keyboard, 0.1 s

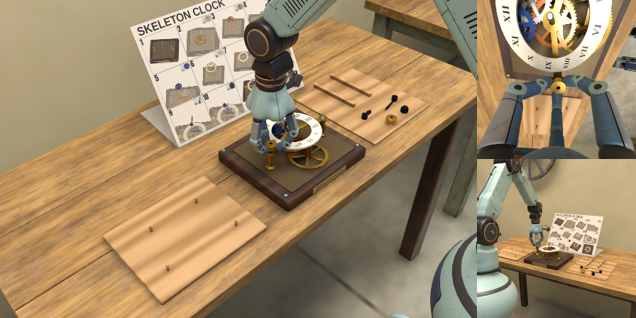R 44 653 789, -1 100 0, 34 1 -94, 18, tips 0 -15 146, 18 10 146, -12 8 146. Base. Camera 758, -2 66 75, 100 3 0

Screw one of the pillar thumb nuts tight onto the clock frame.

> e12 x15
